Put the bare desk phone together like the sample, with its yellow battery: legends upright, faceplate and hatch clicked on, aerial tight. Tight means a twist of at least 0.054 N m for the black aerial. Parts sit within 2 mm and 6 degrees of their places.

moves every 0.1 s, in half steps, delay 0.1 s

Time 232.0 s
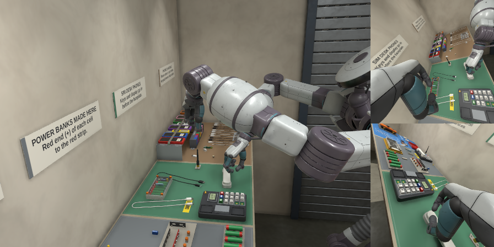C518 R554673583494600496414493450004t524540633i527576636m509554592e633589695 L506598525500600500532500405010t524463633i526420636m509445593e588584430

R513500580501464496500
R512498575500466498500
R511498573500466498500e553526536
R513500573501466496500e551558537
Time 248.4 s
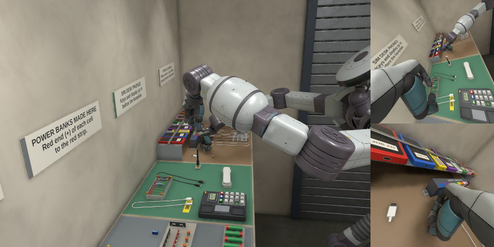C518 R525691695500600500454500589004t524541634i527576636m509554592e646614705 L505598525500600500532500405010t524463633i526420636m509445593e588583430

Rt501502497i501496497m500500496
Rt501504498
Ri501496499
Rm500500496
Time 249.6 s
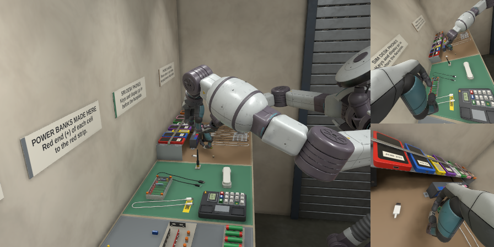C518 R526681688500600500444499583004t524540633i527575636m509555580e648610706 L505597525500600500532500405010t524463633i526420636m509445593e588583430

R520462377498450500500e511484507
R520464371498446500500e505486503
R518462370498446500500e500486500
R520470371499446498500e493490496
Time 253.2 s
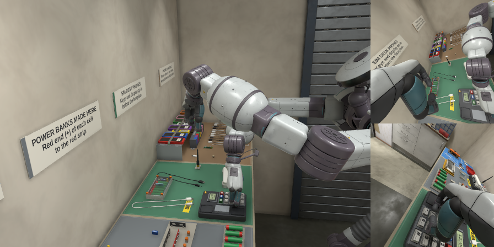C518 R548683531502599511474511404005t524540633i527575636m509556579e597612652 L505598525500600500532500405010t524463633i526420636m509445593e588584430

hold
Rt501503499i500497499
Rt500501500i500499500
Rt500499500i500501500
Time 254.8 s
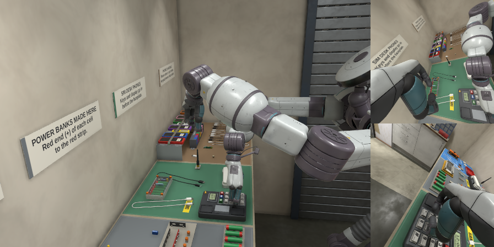C518 R548678531501599511474511404008t524538633i526578636m509554593e597609653 L505598525500600500532500405010t524463633i526420636m509445593e588584430

R500472500
R500490500
hold
hold
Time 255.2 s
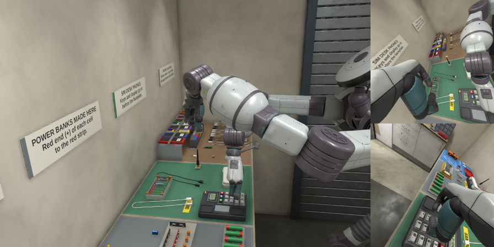C518 R548675531502599511475511404008t524538633i526578636m509554593e597607653 L505598525500600500532500405010t524463633i526420636m509445593e588584430

R505500530500518500500t500497500i500503500
R513498565500538500500t499493500i499507499
R518496601498556501500t500490500i499509499
R524494621498570501500t500489500i499510500e568472608
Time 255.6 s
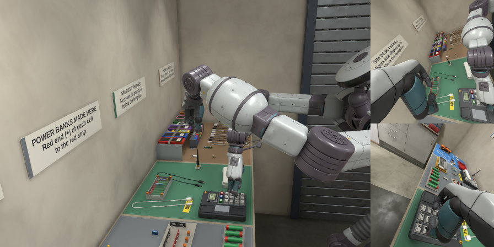C518 R550675540504599510457511411014t524534633i526583635m509554593e601605659 L505598525500600500532500405010t524463633i526420636m509445593e588584430

R525494630498574501500i499507500e576476608
R525496630500576502500e576488593
R526498628500576500500e577496587
R524496628500576500500e574498574
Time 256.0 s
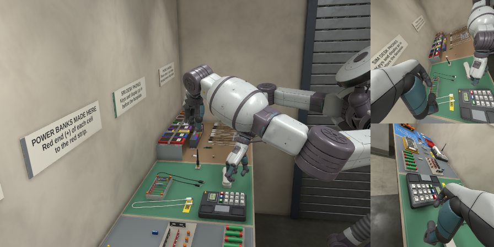C518 R556673568507600504415508448027t524525633i525591635m509554593e617601682 L506598525500600500532500405010t524463633i526420636m509445593e588584430

R525498630502576500500e572504565
R525494630503576503500e570500559
R527498630504576501500e566500551
R525498630504576501500e563500546
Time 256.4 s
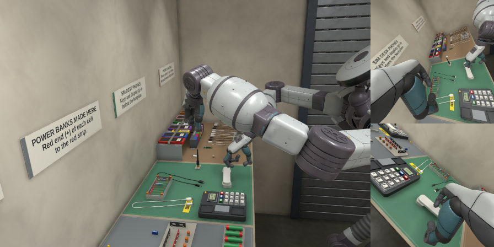C518 R562672596506600499400506502028t524525633i525591635m509554593e634602698 L506598525500600500532500405010t524463633i526420636m509445593e588583430

R524498629504576501500e558500539
R526500628504576499500e553500534
R525500630504576499500e551502529
R525500630504576499500e544502521
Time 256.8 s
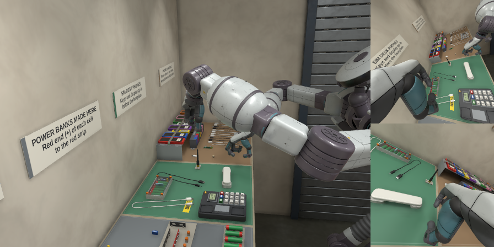C518 R568672624504600496418505556028t524525633i525591635m509554593e649602707 L505598525500600500532500405010t524463633i526420636m509445593e588584430

R525502630504576499500e544506521
R524502629505576497500e539504518
R526502628505576497500e535504515
R526500628507576498500e535504515
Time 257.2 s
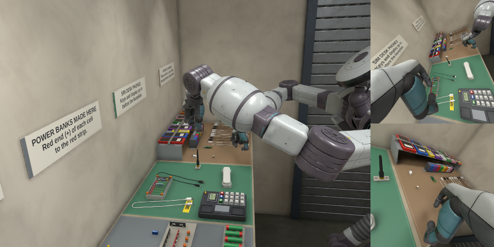C518 R574672656500600495468505595028t524525633i525591635m509554593e663603713 L505598525500600500532500405010t524463633i526420636m509445593e588584430

R525502630507576498500e532508512
R524500629505572497500e534506513
R525504630505554497500e544502515
R525502630505532497500e554502515
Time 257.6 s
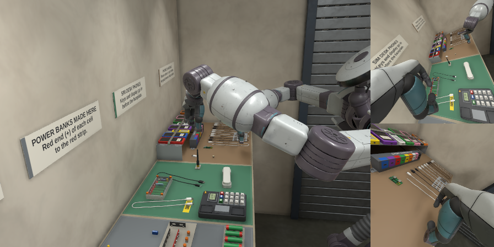C518 R580672681499600497514503599028t524525633i525591635m509554593e669604716 L505598525500600500532500405010t524463633i526420636m509445593e588584430

R525502630503514497500e566504516
R527504630502504499500e570502515
R527510630504500499500e569502513
R525512630e563502512
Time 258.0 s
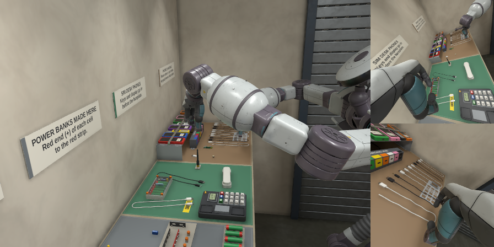C518 R586673709500600499525501597028t524525633i525591635m509554593e684604719 L506598525500600500532500405010t524463633i526420636m509445593e588583430

R524512629
R525518630504500499500
R524518629
R526526626504498501500
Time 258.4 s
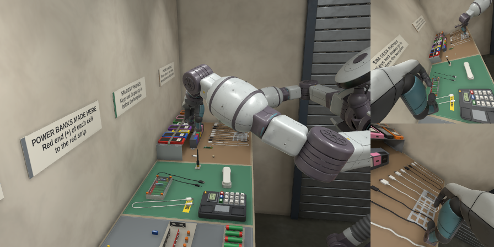C518 R592677741501600501525499597028t524525633i525591635m509554593e698606721 L505597525500600500532500405010t524463633i526420636m509445593e588584430

R523526615504498501500e529502501
R519528597e512498501
R511524573
R509518548
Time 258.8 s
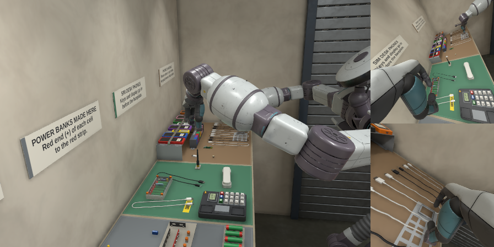C518 R597682761501600502525498597028t524525633i525591635m509554593e702606721 L506598525500600500532500405010t524463633i526420636m509445593e588583430

R502506523504500501500
R500504508
R498502500
hold
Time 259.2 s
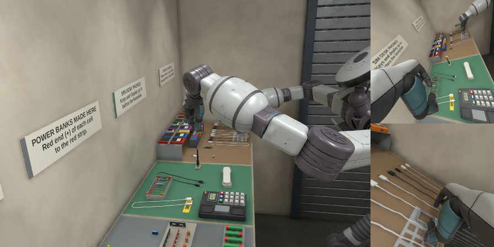C518 R598683766501600504525496597028t524525633i525591635m509554593e702607721 L506598525500600500532500405010t524463633i526420636m509445593e588584430

hold
hold
R494516499
R488530499500498500500
R490532500
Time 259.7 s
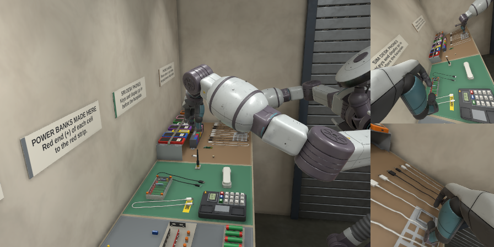C518 R597685765501600504525496597028t524525633i525591635m509554593e702607721 L506598525500600500532500405010t524463633i526420636m509445593e588584430

R498526500
R502520500
R502514500
hold
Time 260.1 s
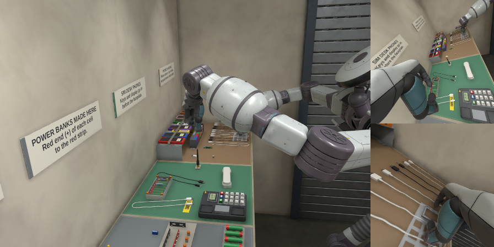C518 R596691765501600504524496597028t524525633i525591635m509554593e700609721 L505598525500600500532500405010t524463633i526420636m509445593e588584430

hold
hold
Rt500504500i501497500
R500500500t500505500i501495500
Rt500505500
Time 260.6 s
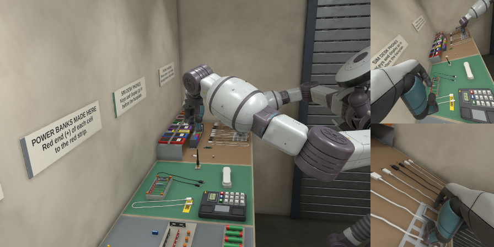C518 R596691765501600504524496597027t524525633i525591635m509554593e700609721 L505598525500600500532500405010t524463633i526420636m509445593e588584430

Rt500503500i500495500
Rt500502500i500495500
Rt500502500i500495500
Rt500502500i501495500
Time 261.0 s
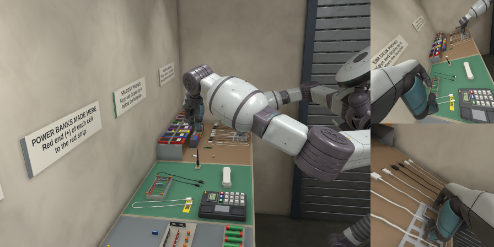C518 R596691765501600504524496597019t524530633i525585635m509554593e700609721 L505598525500600500532500405010t524463633i526420636m509445593e588584430

Rt500500499i500499499
Rt500504498i501495498m500500497
Rt501508497i502492496m500499496
Rt501510497i502491496
Rt501511497i502489496m500500496
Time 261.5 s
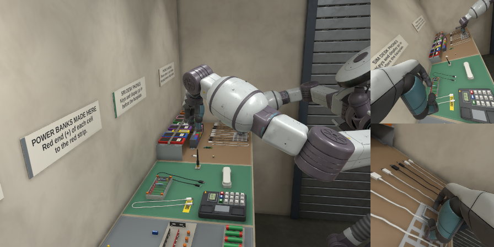C518 R596691765501600504524496597017t525531633i526583635m509554590e700609721 L505598525500600500532500405010t524463633i526420636m509445593e588584430

Rm500500496
Rm500500496
Rm500500496
R506500500
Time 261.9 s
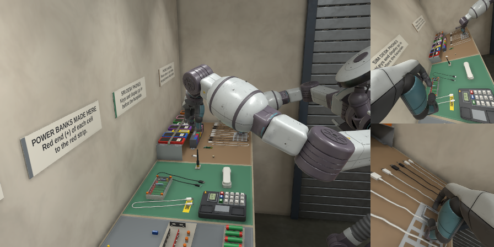C518 R596691765501600504524496597017t525531634i526583636m509553585e700609721 L506598525500600500532500405010t524463633i526420636m509445593e588584430

R517500496m500500496
R531500493
R546500491m500501497
R552498490
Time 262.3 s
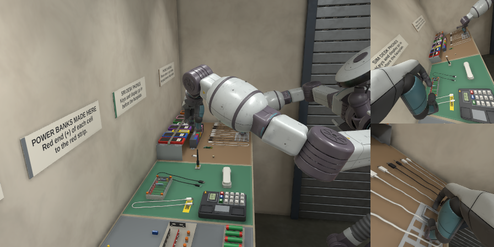C518 R602691764501600504524496597017t525531634i526583636m509554581e706609721 L505598525500600500532500405010t524463633i526420636m509445593e588584430

R549498492
R541494492t500511496m500501499
R528484495498500500500
R510470486
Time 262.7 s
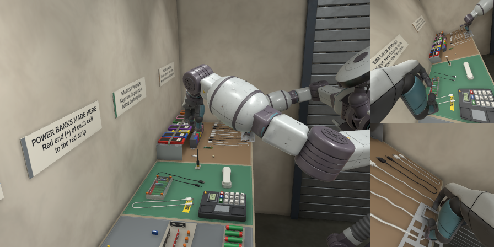C518 R611690762501600504524496597018t525531634i526583636m509555579e714609721 L506598525500600500532500405010t524463633i526420636m509445593e588584430

R493460469
R476458440
R463462408
R454468388e450492504
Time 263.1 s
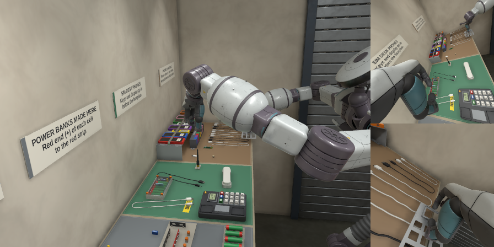C518 R608682753500600503524497597018t524531634i526583636m509555579e715608721 L506598525500600500532500405010t524463633i526420636m509445593e588584430

R451474381e438490501
R450476378e432494500
R452484377e422496497
R450488378e413496493
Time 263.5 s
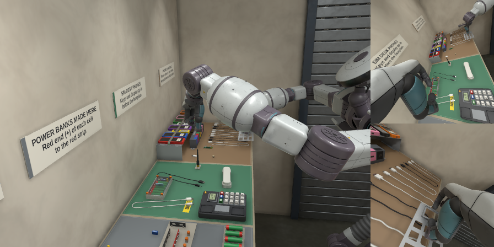C518 R598676727500600504524496597018t524531634i526583636m509555579e704606721 L505598525500600500532500405010t524463633i526420636m509445593e588583430

R450490378e406496489
R450496376e404492487
R452498377
R450494376499496498500
